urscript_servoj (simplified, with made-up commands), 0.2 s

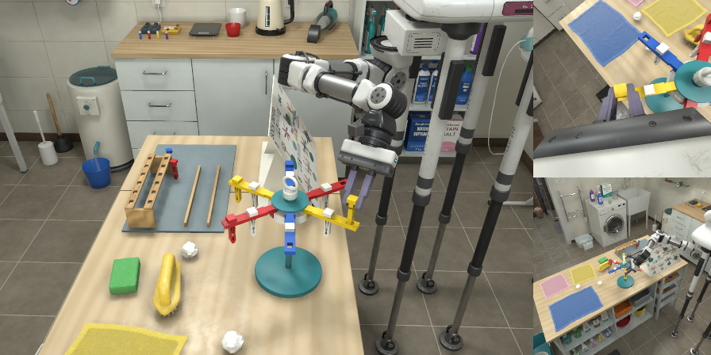R joints -23 103 -80 97 -114 80 67, 475 611 1143, 37 55 -75, 82 -57 -1, 19. Torso joints 684. Base. Camera 694 1379 1741, -4 -82 -57, -100 6 -1
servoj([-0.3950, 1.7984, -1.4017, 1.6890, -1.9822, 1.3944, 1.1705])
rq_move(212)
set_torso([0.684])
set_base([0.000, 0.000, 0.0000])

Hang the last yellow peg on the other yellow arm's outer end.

servoj([-0.3934, 1.7934, -1.3987, 1.6872, -1.9774, 1.3863, 1.1628])
rq_move(177)
set_base([0.000, 0.000, -0.0004])
